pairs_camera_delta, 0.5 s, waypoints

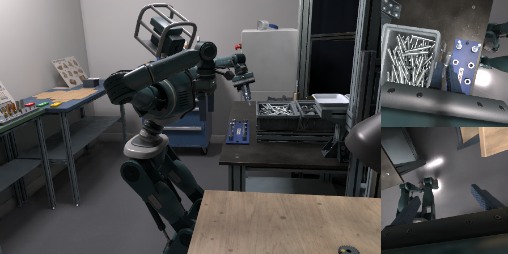R 57 -49 1175, 4 95 30, -27 30 -91, 110. L 293 -151 1755, 21 97 -15, -94 24 25, 10. Base. Camera 1410, -4 -95 -30

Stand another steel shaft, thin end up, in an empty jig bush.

R: position x=+0 y=+0 z=+0 rotation rx=-0.1 ry=+0.0 rz=+0.0 | L: position x=-17 y=+85 z=+16 rotation rx=-35.5 ry=-17.1 rz=+8.4 grip=-10 | base forward=+0 left=+0 turn_left=+0.0
